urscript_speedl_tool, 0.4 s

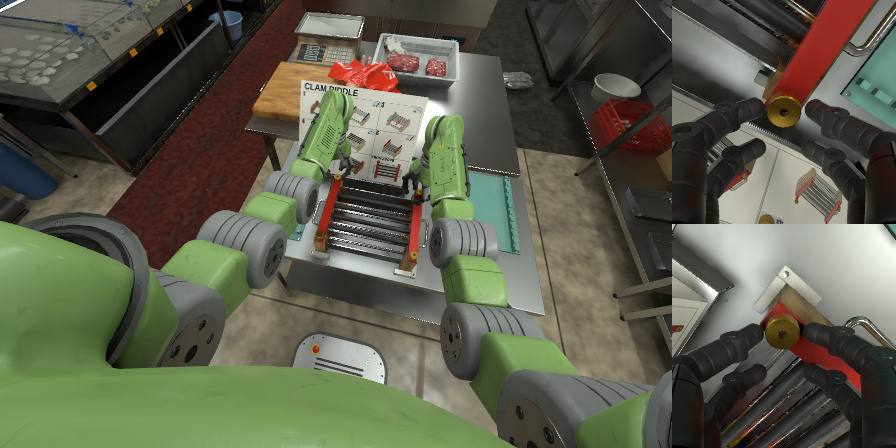R 268 668 500, 0 100 0, 47 0 -88, 29, tips 18 -23 147, 18 23 146, -18 23 147, -18 -23 147. L 0 667 595, 0 100 0, -96 0 -28, 30, tips 18 23 146, 18 -23 147, -18 -23 147, -18 23 146. Base. Head 13 60. Camera 789, 0 87 50, 100 0 0

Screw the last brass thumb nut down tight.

speedl(in_tool([0.016, 0.035, 0.001, -0.01, 0.00, -2.03]), a=5) # right
rq_move(196) # right
set_thumb([0.000, 0.000, 0.000]) # right
set_index([0.000, 0.000, 0.000]) # right
set_middle([0.000, 0.000, 0.000]) # right
set_ring([0.000, 0.000, 0.000]) # right
speedl(in_tool([0.015, 0.034, 0.000, 0.01, -0.01, -2.02]), a=5) # left
rq_move(194) # left
set_thumb([0.000, 0.000, 0.000]) # left
set_index([0.000, 0.000, 0.000]) # left
set_middle([0.000, 0.000, 0.000]) # left
set_ring([0.000, 0.000, 0.000]) # left
set_base([0.000, 0.000, 0.000])
set_head([0.00, 0.00])
